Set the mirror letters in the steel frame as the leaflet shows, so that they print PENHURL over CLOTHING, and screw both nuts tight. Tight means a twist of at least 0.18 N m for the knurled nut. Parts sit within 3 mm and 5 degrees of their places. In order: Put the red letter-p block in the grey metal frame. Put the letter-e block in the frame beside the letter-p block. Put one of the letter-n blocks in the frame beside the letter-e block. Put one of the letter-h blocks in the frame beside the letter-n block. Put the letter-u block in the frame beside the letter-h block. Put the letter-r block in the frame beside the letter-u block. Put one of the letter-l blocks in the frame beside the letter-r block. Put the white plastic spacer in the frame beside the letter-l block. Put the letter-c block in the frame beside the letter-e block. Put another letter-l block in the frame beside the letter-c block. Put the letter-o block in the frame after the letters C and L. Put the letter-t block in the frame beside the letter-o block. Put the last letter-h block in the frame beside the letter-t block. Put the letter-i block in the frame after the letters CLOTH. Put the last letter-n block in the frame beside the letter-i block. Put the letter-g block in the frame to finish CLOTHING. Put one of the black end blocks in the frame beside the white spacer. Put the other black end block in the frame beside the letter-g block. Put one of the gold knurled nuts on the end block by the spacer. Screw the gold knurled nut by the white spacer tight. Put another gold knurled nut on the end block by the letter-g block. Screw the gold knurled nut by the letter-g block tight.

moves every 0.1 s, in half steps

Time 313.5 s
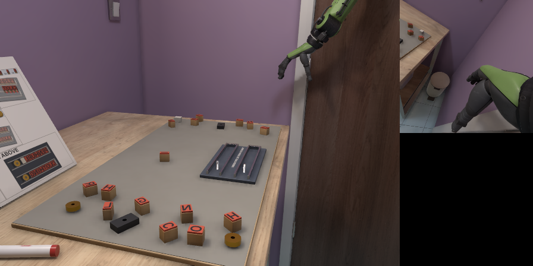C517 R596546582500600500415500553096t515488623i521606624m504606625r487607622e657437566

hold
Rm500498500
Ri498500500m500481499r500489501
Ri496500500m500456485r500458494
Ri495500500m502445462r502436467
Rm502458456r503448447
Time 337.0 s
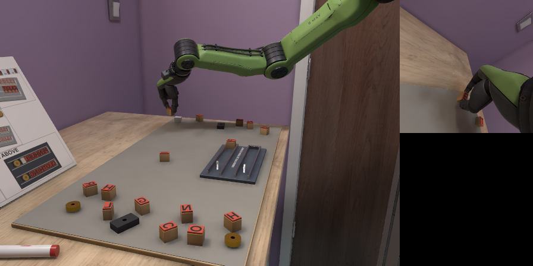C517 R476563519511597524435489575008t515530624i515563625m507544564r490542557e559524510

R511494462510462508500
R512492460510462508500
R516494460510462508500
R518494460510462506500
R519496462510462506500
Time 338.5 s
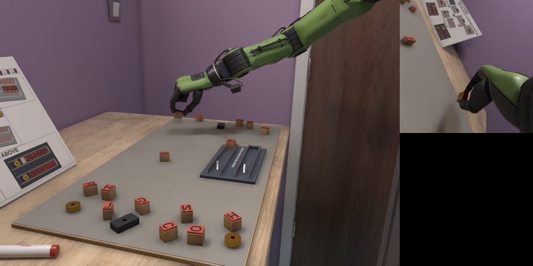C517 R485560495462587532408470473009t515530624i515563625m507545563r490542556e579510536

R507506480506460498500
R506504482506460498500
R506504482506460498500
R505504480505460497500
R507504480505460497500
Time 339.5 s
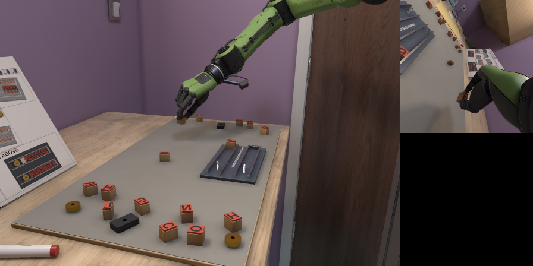C517 R489562484451587508449479417009t515530624i515563625m507545563r490542556e570484541

R515494479505460495500
R517494479505460495500
R520492480507460494500
R522492480507460494500
R521490478505462495500t503520494r500501500
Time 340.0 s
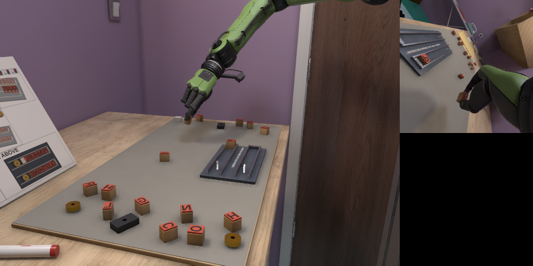C517 R494560479455589496481486403009t515530624i515563625m507545563r490542556e563473538

R523488479505462495500
R523488479505460495500
R525488479507460494500
R525488479507460494500
R526486481505460497500
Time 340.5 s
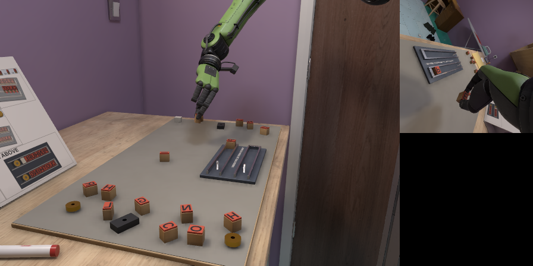C517 R500557473462591486515491402009t515530624i515563625m507545563r490543556e555464532

R526488481505460497500
R528488480507460496500
R526488481507460496500
R526488481505460497500
R524488483505460497500
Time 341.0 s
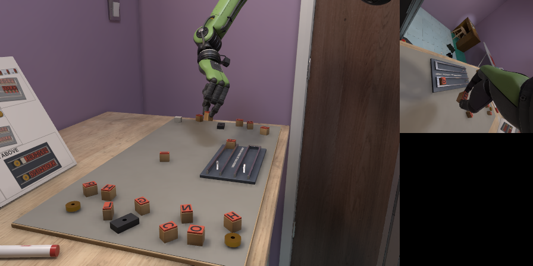C517 R507554468471593478549495413009t515530624i515563625m507545563r490543556e548456523

R524490483507460496500
R523492484508460498500
R522492482508460498500
R522492480507460496500
R522492480507460496500
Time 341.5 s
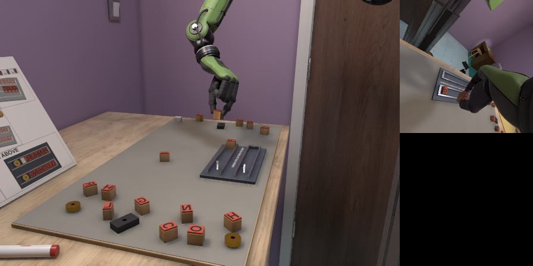C517 R514552463482595476576498435009t515530624i515563625m507545563r490543556e540449510

R522494480505460497500
R522496480505460495500
R522496480505462495500
R518496483505466495500
R515498486503474495500
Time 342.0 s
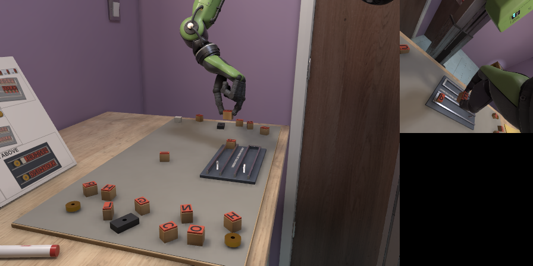C517 R519551458494597476593497464009t515530624i515563625m507545563r490543556e533445494

R508498492501486496500
hold
R501498502500500500500
hold
hold
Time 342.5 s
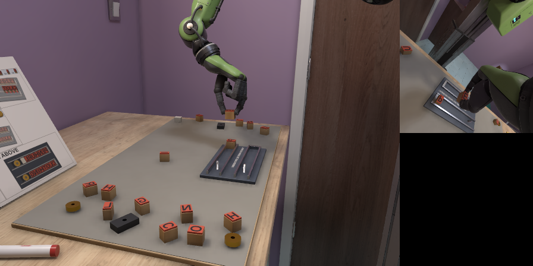C517 R520551458496597476594496467009t515530624i515563625m507545563r490543556e532445491

R499502498
R499512498e499510498
R500528500e500528500
R500542500e500542500
R499548498e499546498
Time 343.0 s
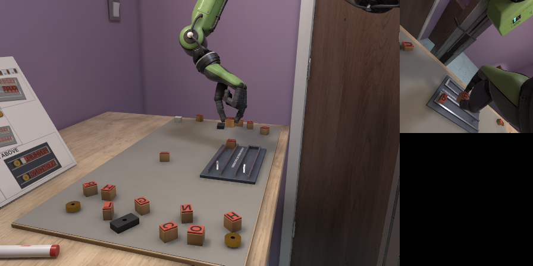C517 R520556458496597476594496467009t515530624i515563625m507545563r490543556e532450491

R499546498e499546498
R499536498e500538500
R500518500
hold
R500500500
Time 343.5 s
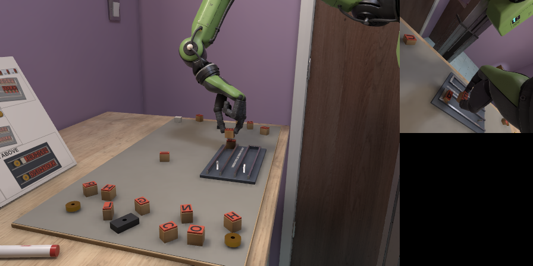C517 R520563458496597476594496467009t515530624i515563625m507545563r490543556e532457491

hold
hold
R503516503501500502500
R505530505502500506500
R505530505
R503518503503500503500
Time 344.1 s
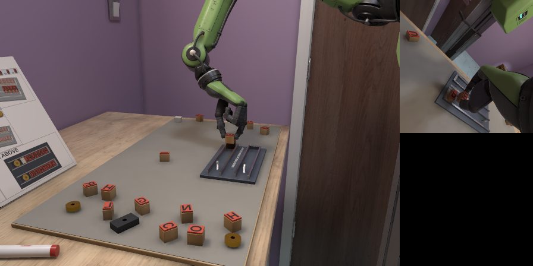C517 R520568459493597477594499467009t515530624i515563625m507545563r490543556e532459491

R501508502
hold
hold
hold
hold
R499504498501496502500
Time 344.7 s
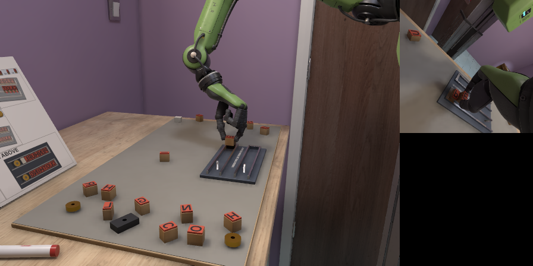C517 R520569459492597478594500467009t515530624i515563625m507545563r490543556e531459490

R501510496502492501500t501519494i503480493
R501512496502494501500
R501512498503498503500
R500512500
R502510501501500504500
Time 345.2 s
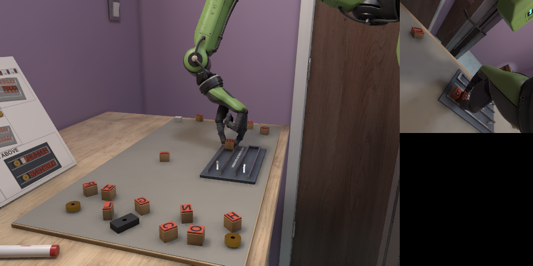C517 R520572458491597480596503471009t515530624i515563625m507545563r490543556e530460487

R502510501501500502500
R501504504
R502502506
R502502506499500498500
hold
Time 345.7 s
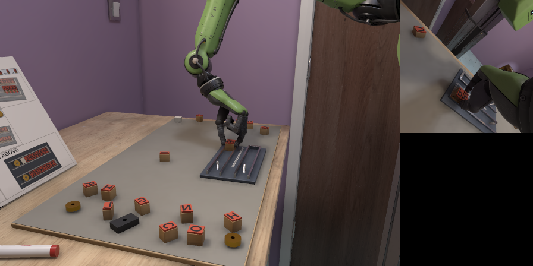C517 R521573459491597480596503471009t514530624i515563625m507545563r490543556e530461488

hold
hold
Rt502515495i503485495
Rt501505499i501495499
Rt500499500i500501500
Rt500498500i500502500
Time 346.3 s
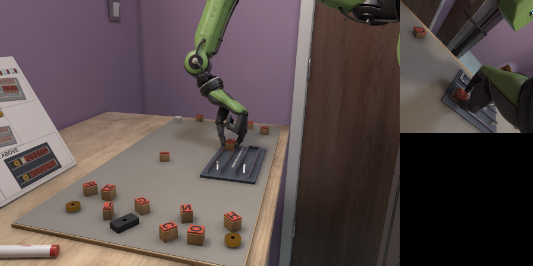C517 R521573459491597479596503471011t515529624i515564625m507545563r490543556e530461488

Rt500497500i500503500
Rt500496500i500504500
Rt501496500i500505500m500499505r500498504
Rm500500506r500497506
Rm500500506r500497507
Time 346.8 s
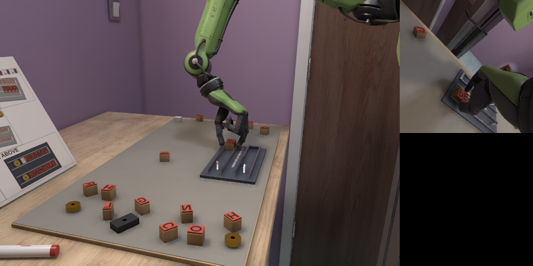C517 R521573460491597480596503471018t515524624i515570625m507544567r490541559e530461488

Rm499500506r500499506
Rm499499505r500500504
Rm500500502r500500503
Rm500500502
Rr500500501
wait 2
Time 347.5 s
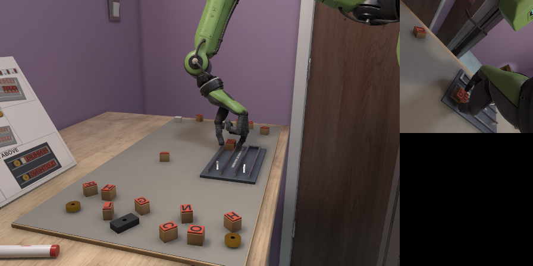C517 R521573460491597479596503471019t515523624i515571625m506543574r490540566e530461488

R502492499e501492502
R502478499e501478502
R500460500e501462502
R500448500e501452502
R500440500e503448503
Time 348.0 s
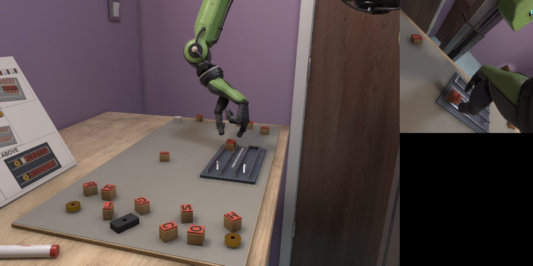C517 R521564459491597479596502471019t515523624i515571625m506543574r490540566e530454488

R502444499e501450504
R502446501e501452502
R502450501e501454502
R501452502e501454502
R502458501e500456500
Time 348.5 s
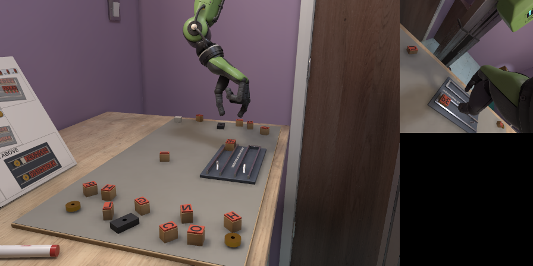C517 R521551459491597479595502470019t515523624i515571625m506543574r490540566e530441488

R502468501e498464499
hold
hold
hold
hold
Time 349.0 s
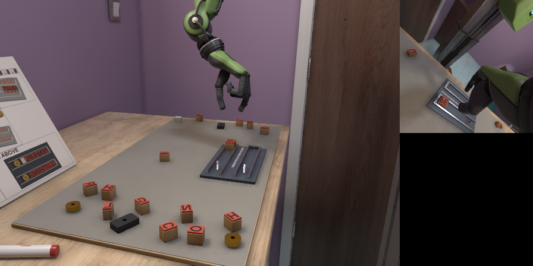C517 R521549459491597479596503471019t515523624i515571625m506543574r490540566e530437488

hold
R501498504500508500500
R500496508500518500500
R502496514498528499500
R503498518498532499500
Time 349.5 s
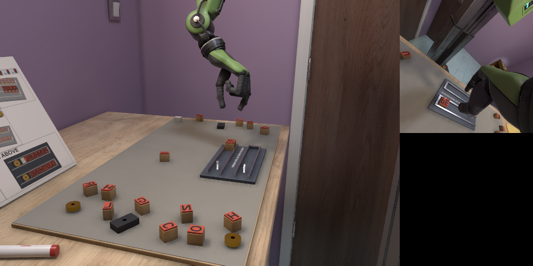C517 R521548461489597480590502457019t515523624i515571625m506543574r490540566e532437493

R503498518497536497500
R502498514497540497500
R501498510497540497500
R503500510495540495500
R502500508495540495500
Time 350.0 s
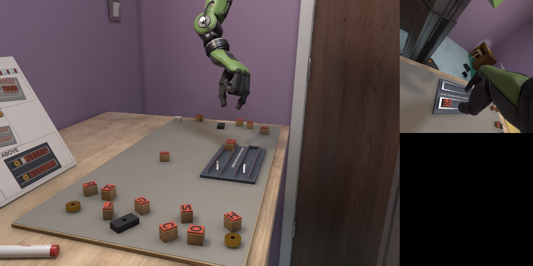C517 R521548465486597481570496429019t515523624i515571625m506543574r490540566e538440509

R502502506495540495500
R499502504495540495500
R499504502495540495500
R498502501493540496500
R498504499492538494500
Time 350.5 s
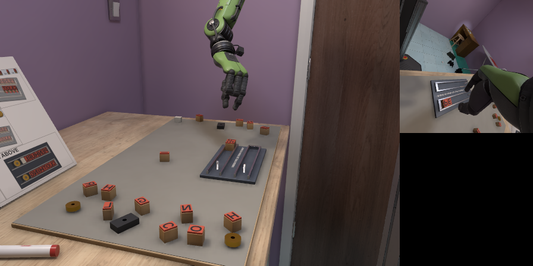C517 R521549465483597481540489409019t515523624i515571625m506543574r490540566e546445522

R495504497492538494500
R493506498494540493500
R491504496495540495500
R491504496495540495500
R489504497493540496500
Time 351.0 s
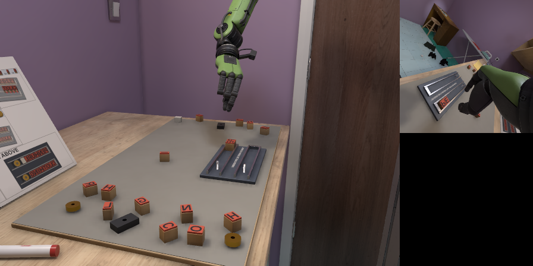C517 R518550465482597482505483402019t515523624i515571625m506543574r490540566e554452531

R489506497492540494500
R487506497495538495500
R487504497495538495500
R487504497495540495500
R487504499494540493500
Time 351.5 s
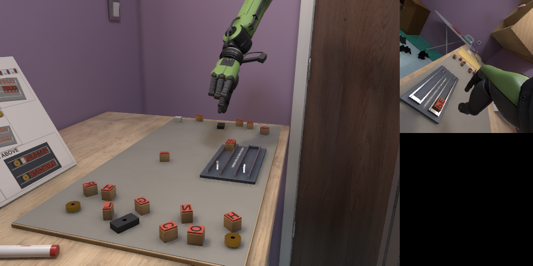C517 R515551464481597483470478407019t515523624i515571625m506543574r490540566e562460537

R488504501494540493500
R488504501495540495500
R490504503495540495500
R491502505495538495500
R491500506495538495500
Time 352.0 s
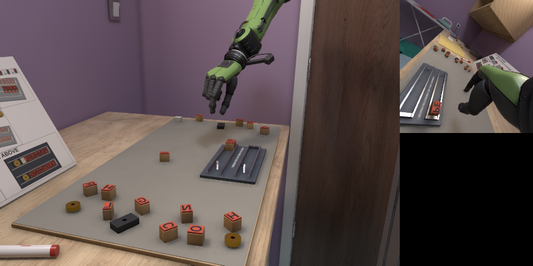C517 R512552465481597485441476422019t515523624i515571625m506543574r490540566e567467540

R494500508495540495500
R496502509496540493500
R499500511496540493500
R499498513495540495500
R500498515495540495500
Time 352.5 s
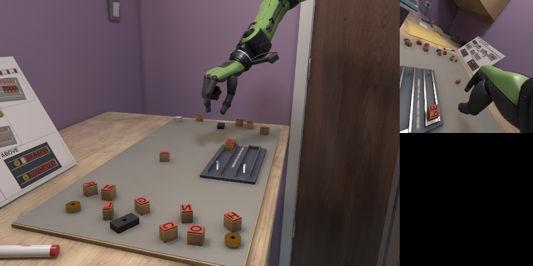C517 R511552468481597487415477453019t515523624i515571625m506543574r490540566e571472542

R504498515495540495500
R505498517495538497500
R507498517493540498500
R510498520493540496500
R512498522493540496500
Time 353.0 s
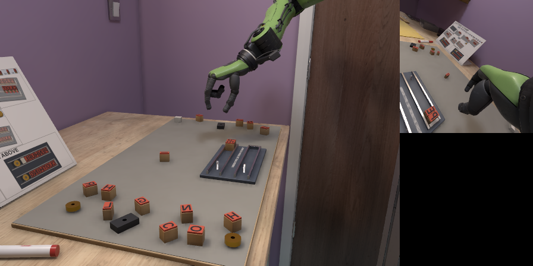C517 R513552473481597488403479487019t515523624i515571625m506543574r490540566e576478543

R513496524495538497500
R513498526493540498500
R515498527493540498500
R517500526493540498500
R517500526494540500500
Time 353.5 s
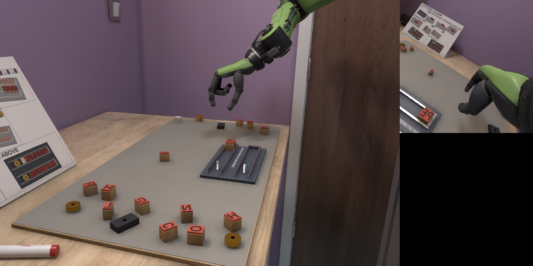C517 R516551480479597489404482523019t515523624i515571625m506543574r490540566e580483543

R520500528494540500500
R520502528494540500500
R522504529492538500500
R522504529492538500500
R523506531492540500500
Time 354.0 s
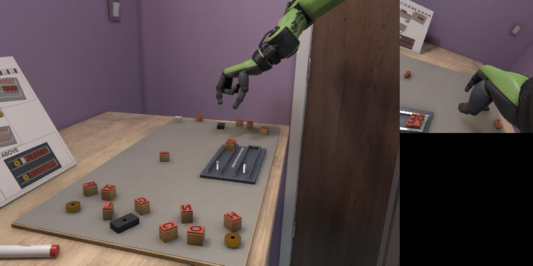C517 R522552487475596491418484555019t515523624i515571625m506543574r490540566e585488543

R524508529492540500500
R527508530492540500500
R527508530494540502500
R527512530494540502500
R528514528492540502500
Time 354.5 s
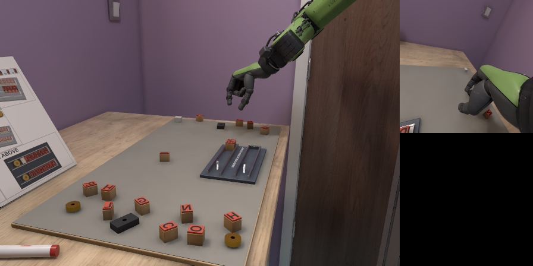C517 R528555495471596494444488582019t515523624i515571625m506543574r490540566e591496541

R530514527492540502500
R532514527494540502500
R534516526494540502500
R535516524494538502500
R532514518496534501500
